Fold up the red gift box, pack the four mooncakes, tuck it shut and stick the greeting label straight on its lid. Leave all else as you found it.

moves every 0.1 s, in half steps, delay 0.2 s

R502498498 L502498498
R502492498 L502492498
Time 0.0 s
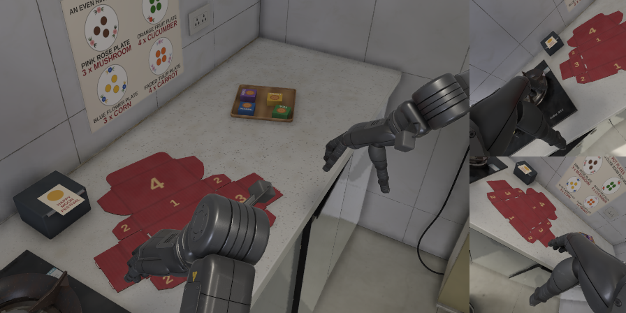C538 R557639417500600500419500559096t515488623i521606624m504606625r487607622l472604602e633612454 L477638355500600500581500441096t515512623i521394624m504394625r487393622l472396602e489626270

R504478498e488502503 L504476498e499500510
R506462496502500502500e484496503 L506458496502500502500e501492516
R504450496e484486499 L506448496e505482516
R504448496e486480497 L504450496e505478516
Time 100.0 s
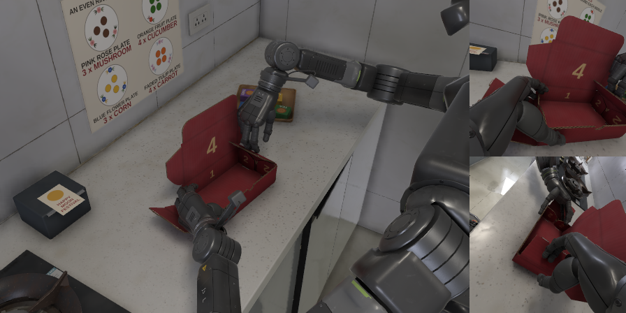C538 R514668480502600504434504425031t515523624i524568625m506570625r490540566l479539559e600642507 L486678442531554578583524450092t516507624i521401625m509399625r486400621l472405607e498654314

R502556494517500525500i500504501
R504556494527500524500m500499500
R506554496531500522500i500504501
R508546496531502522500
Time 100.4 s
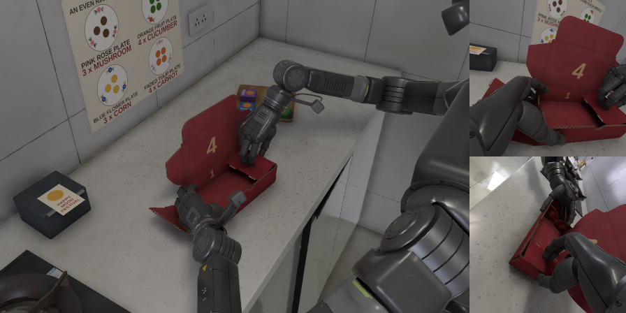C538 R513677478486599510434499425033t515523624i524570625m506572625r490540566l479539559e606647507 L486678442531554578583524450092t516507624i521401625m509399625r486400621l472405607e498654314

R508536496527502522500m500499500
R506518498517500515500i500499500
R504508502508500506500
Ri500498500
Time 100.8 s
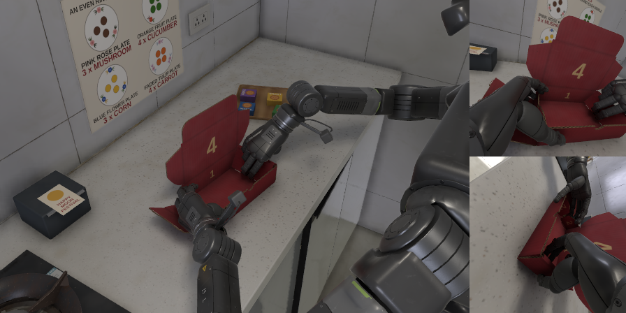C538 R514685478471591530433503426034t515523624i524573626m506571625r490540566l479539559e614653505 L486678442531554578583524450092t516507624i521401625m508399625r486400621l472405607e498654314

Ri500497500
R500500502
hold
Ri500498500
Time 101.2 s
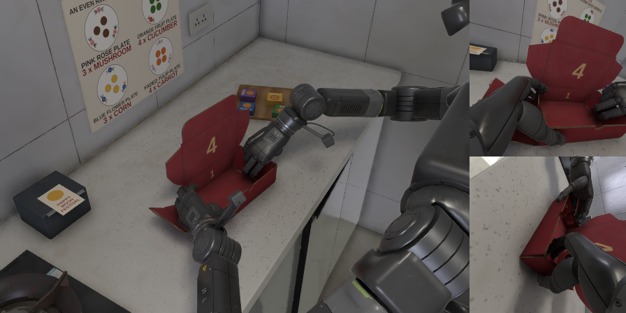C538 R514685478470590531433503426033t515523624i524571626m506570625r490540566l479539559e615653505 L486678442531554578583524450092t516507624i521401625m509399625r486400621l472405607e498654314

Rt500505500m500495500
R502498504
R504498504498498502500m500495500
R504498504t500505499i500495499m500497499r500500499
R504498504498500502500t501516495i499488497m500491496r500500497l500500498
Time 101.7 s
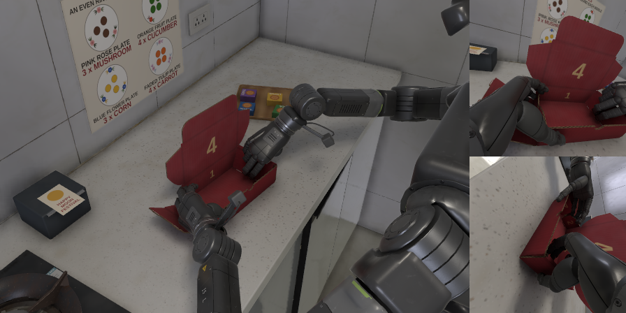C538 R514685478470591530433503426028t515526625i524571626m506568626r490540566l479539559e615653506 L486678442531554578583524450092t516507624i521401625m509399625r486400621l472405607e498654314

R504498504498500502500t503526490i498483495m499486493
R504498504498498502500t503527489i498484495m499486494r500500497l500500497
R504498504498498502500t503527489i498485495m499486494r500500497
R504496504i498486496r500500497l501501498
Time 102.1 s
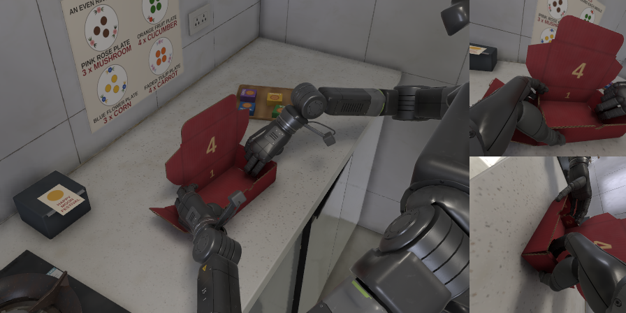C538 R515685479469591529434501425018t515532623i523566625m506564624r490540564l479540557e617652506 L486678442531554578583524450092t516507624i521401625m508399625r486400621l472405607e498654314

R504496504498500502500t503526490i498487496m500488495r500501497l501501498
Ri498487496m500488495l500501498
R502498502498500502500t503526489m500487495r500501498l500500498
Rt502525489i499488496m499487495r500501498l500500498
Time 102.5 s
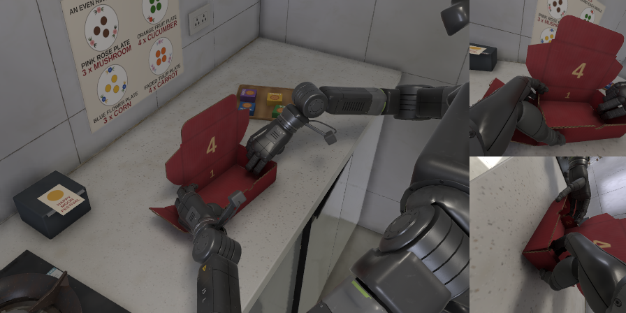C538 R515685480468591528434500425009t516536622i523561624m506560623r490542560l479541554e618652506 L486678442531554578583524450092t516507624i521401625m508399625r486400621l472405607e498654314

Rt502525489r500501498l500501498
Rt502526489m499488495r500500498
R500498500496498502500t502523490i499492498m499490496r500500498l500501499
R502498502486494503500t501518493i499494499m499492497
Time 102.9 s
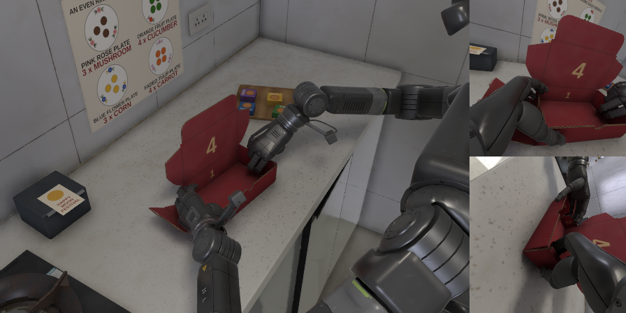C538 R515685480468591527434499424004t516538623i523557623m506557623r490543557l478541552e618652506 L486678442531554578583524450092t516507624i521401625m508399625r486400621l472405607e498654314

R502498504478492503500t500514495i499496499m499494498
R498504504474496492500t499509497i500498499m499496498
R496510506475498482500m499495498
R494512504477500477500t499509497i500498499
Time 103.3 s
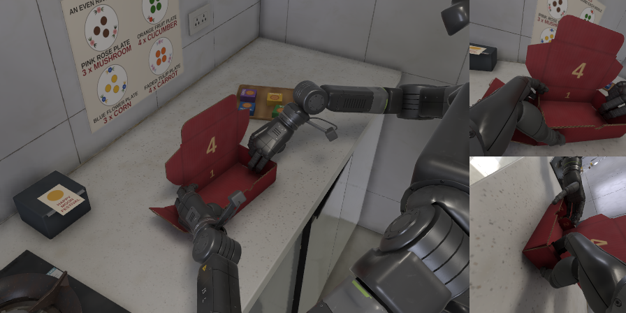C538 R516685480466593516437490423005t516538623i523558625m506558625r490543556l478542551e619652506 L486678442531554578583524450092t516507624i521401625m508399625r486400621l472405607e498654314

R496518506479500475500t500509497i500499500m500497498 Lr502506501
R496520506485500481500t500509497i500501500m500498499
Rt502510497i500499500
Rt502510497
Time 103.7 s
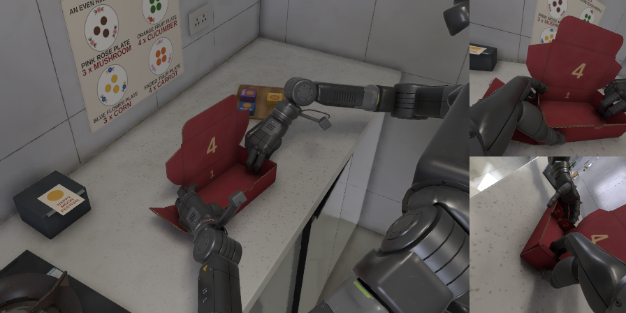C538 R515685480478598502437488424007t514535624i523557624m506556624r490544555l478542551e613651506 L486678441531554578583524450091t516506624i521401625m508399625r486400621l472405607e498654314

R502522504
Rt501509497m500499499
hold
R502522502500502492500t501504499m500499500
R500524502505504488500t500500501m500500501r500500501
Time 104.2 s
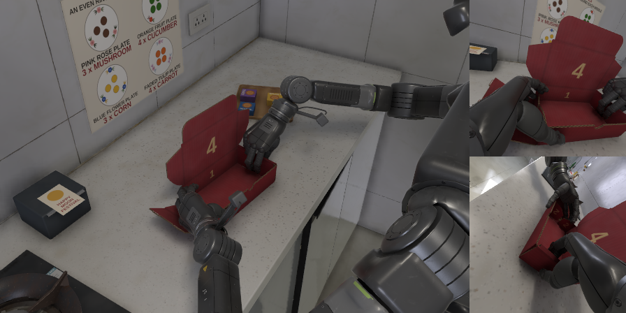C538 R515685480479598501437487424007t515534624i523557624m506556624r490544555l478542551e613651506 L486678441531554578583524450091t516506624i521401625m508399625r486401621l472405607e498654314

R500524502507504486500t500499500i500501500m500501500r500500501
R500524502507502486500t500499500i500502500m500502500r500500501
R502524502505502488500t500498499i500503500m500503499
Rt500497499i500504500m500504500
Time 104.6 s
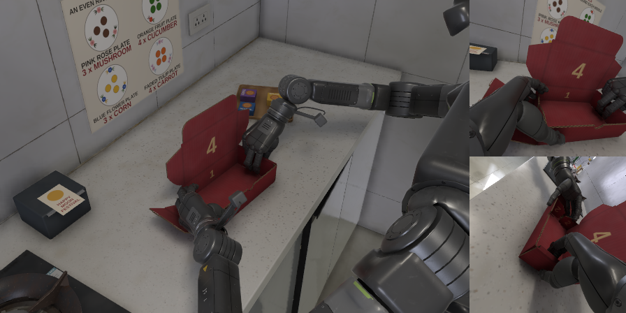C538 R515685480484598507435494424010t515532624i523557624m506557624r490543554l478542551e611650506 L486678441531554578583524450091t516506624i521401625m508399625r486401621l472405607e498654314

Rt500490500i500510501m500510501r500499504l500500502
R504522504t500488500i500514501m500514501r500498509l501498505
R504508504498500492500r500497512l500499503
R504490504r499498514l501498505
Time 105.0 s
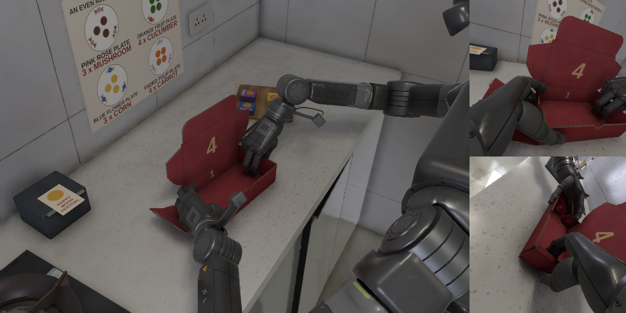C538 R514685480485599508434496425024t515526624i523565625m506565624r490543554l478542552e610650506 L486678441531554578583524450091t516506624i521401625m508399625r486401621l472405607e498654314

R500460502495500490500i500502500r499500512
R496424502491500489500r499501510l501499504
R483414489491502487500r500500501l500500502e455458507 Lt499499501
R470432468493502488500m501501500e440464498
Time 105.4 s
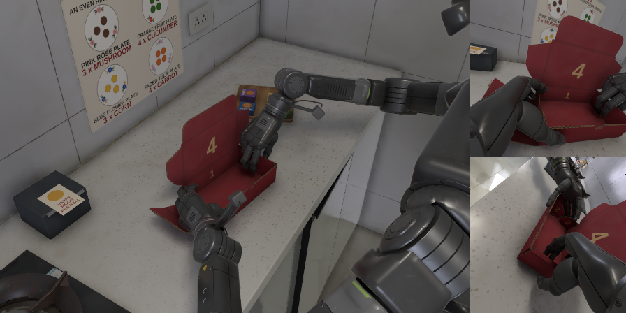C538 R515677480491599505434498425040t515519624i523574625m506574625r490540570l479539558e607646508 L486678442531554578583524450092t516507624i521401625m509400625r486402621l472405607e498654314

R455470449495504488500r501499497
R447512441499506488500r500500498
R457554451r500500498 Lt500496501i500501500
R477582475 Lt500495501
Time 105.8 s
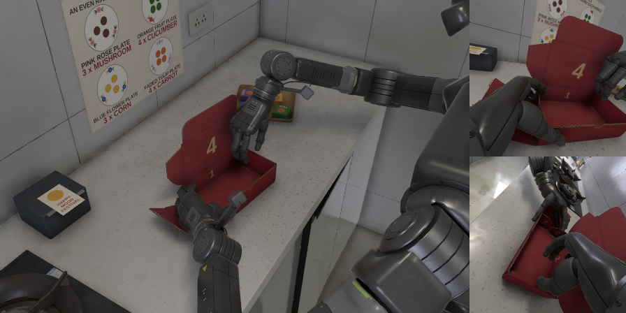C538 R507670471500600501432501427040t515519624i523574625m507574625r490540568l478539559e593642505 L486678441531554578583524450093t515508624i521401625m509399625r486401621l472405607e498654314

R496586494r500500499 Lt500495501
R502568500
R502546500500500500500 Lt500498500
R500538500
